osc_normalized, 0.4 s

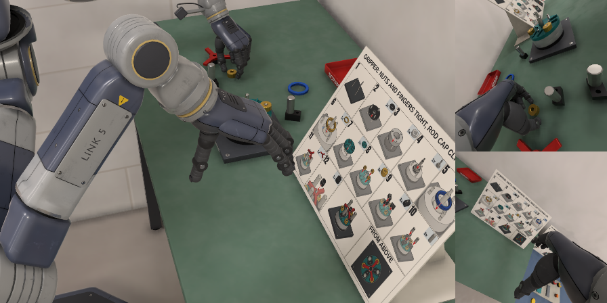R 375 -379 327, 0 0 -100, 100 0 0, 96, tips 15 -12 123, 21 106 124, 4 106 125, -13 107 122, -28 104 102. L 570 334 16, 0 0 -100, -50 86 0, 21, tips 15 -22 125, 16 -72 125, 6 -43 74, -10 -41 65, -21 -39 59. Base. Camera 199 -973 865, 20 74 -64, 96 -28 -2

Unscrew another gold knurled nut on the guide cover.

[0.000, 0.000, 0.000, 0.000, 0.000, 0.000, -1.00, 0.000, 0.000, 0.000, 0.000, 0.000, 0.000, 0.000, 0.000, 0.000, 0.000, 0.000, 0.000, 0.000, 0.000, 0.000, 0.001, -0.115, 0.188, 0.001, 0.001, -0.101, 0.56, 0.000, 0.000, 0.000, 0.000, 0.000, 0.000, 0.000, 0.000, 0.000, 0.000, 0.006, 0.001, 0.000, 0.000, 0.000, 0.000, 0.000, 0.000]
